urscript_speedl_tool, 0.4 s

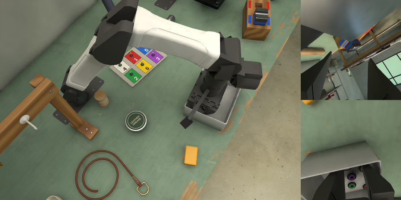R 106 666 281, -6 100 8, -88 -9 46, 34. L 255 557 717, 58 65 -49, 80 -56 21, 75. Camera 701, -5 90 44, 100 6 0

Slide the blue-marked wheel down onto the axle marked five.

speedl(in_tool([0.002, -0.003, 0.018, 0.00, 0.00, -0.03]), a=5) # right
rq_move(138) # right
speedl(in_tool([0.000, 0.000, 0.000, 0.00, 0.00, 0.00]), a=5) # left
rq_move(0) # left
